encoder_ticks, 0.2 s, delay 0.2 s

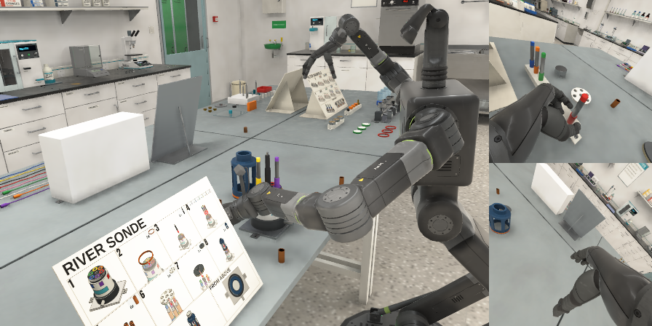R joints 110 82 -59 105 -90 101 -158, 382 -440 386, 0 0 -100, 100 0 0, 96, tips 15 -12 123, 21 106 124, 4 106 125, -13 107 122, -28 104 102. L joints 65 51 -83 95 6 -50 151, 640 260 53, 65 -48 -59, -59 -81 0, 20, tips 15 -23 124, 15 -71 126, 6 -44 72, -10 -42 64, -22 -40 58. Torso joints 262. Base. Camera 199 1235 626, 28 -90 -34, -96 -28 -3
3296,2985,1381,3240,1026,3194,247,96,15,-12,123,21,106,124,4,106,125,-13,107,122,-28,104,102,2791,2633,1100,3128,2118,1480,3765,20,15,-23,124,15,-71,126,6,-44,72,-10,-42,64,-22,-40,58,262,0,0,2048

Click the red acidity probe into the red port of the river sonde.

3296,2985,1381,3240,1026,3194,247,96,15,-12,123,21,106,124,4,106,125,-13,107,122,-28,104,102,2820,2710,1123,3229,2181,1447,3718,19,16,-22,124,15,-71,125,6,-43,74,-10,-41,65,-21,-39,59,262,0,0,2048
